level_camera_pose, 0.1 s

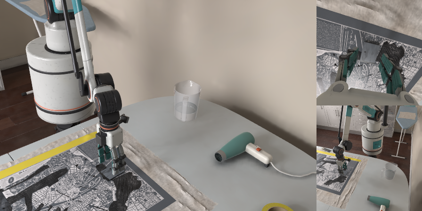R -137 865 963, 1 100 0, 68 -1 -73, 70. Camera 917, 2 54 84, 100 -3 0
R466716491501600500568499427070

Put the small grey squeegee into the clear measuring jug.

R466721491
